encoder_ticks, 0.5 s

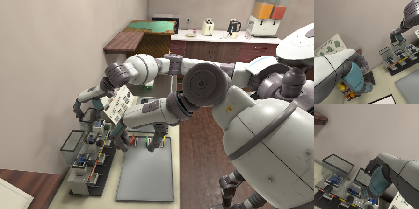R joints 106 34 -75 83 -131 78 -117, 918 -152 335, 16 4 -99, 96 -24 15, 50, tips 21 24 153, 33 94 155, 9 94 154. L joints 125 54 -80 109 76 -77 46, 716 187 491, 16 -3 -99, -97 20 -16, 50, tips 21 -23 153, 34 -93 154, 9 -93 154. Torso joints 520. Base. Camera 727 517 867, -15 -79 -59, -98 18 1
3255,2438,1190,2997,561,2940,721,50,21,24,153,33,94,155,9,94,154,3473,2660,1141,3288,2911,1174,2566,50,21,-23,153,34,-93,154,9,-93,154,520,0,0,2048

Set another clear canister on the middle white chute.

3249,2439,1187,2998,553,2929,720,35,22,47,148,32,81,152,8,83,152,3473,2659,1141,3288,2911,1174,2566,50,21,-23,153,34,-93,154,9,-93,154,520,0,0,2048
